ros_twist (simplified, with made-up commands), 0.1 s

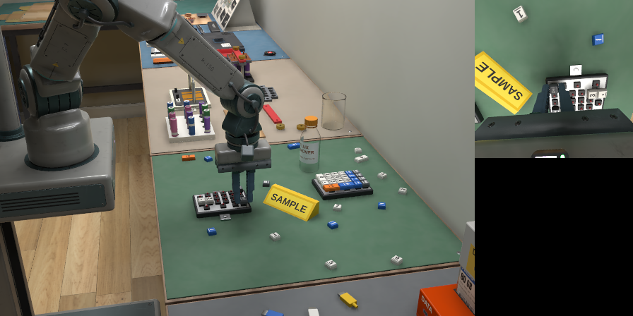R 444 -189 34, 0 0 -100, -100 -1 0, 16. Base. Camera 249 -1245 652, 15 88 -44, 98 -18 -2

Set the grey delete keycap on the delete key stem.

twist: {linear: {x: 0.000, y: 0.000, z: 0.000}, angular: {x: 0.00, y: 0.00, z: 0.00}}
gripper: {position: 0.031}
cmd_vel: {linear: {x: 0.000, y: 0.000}, angular: {z: 0.00}}
